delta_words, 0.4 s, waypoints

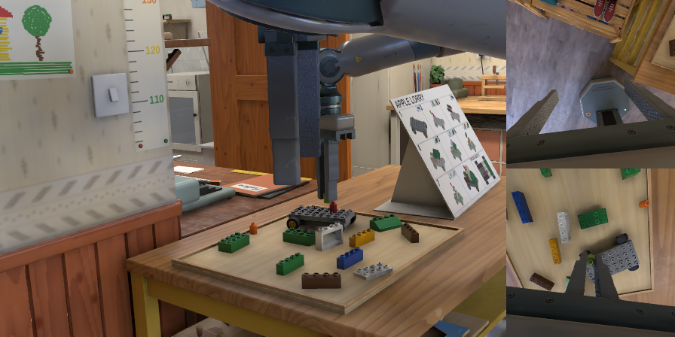R 137 316 1251, 0 100 0, -50 0 87, 15. L 42 122 639, 0 100 0, 24 0 97, 128. Base. Camera 1212, -1 20 98, 100 5 0

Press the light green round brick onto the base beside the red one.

R right 40 down 8 away 23 cw 5 close 14 L right 0 tipaway 0 B500500500
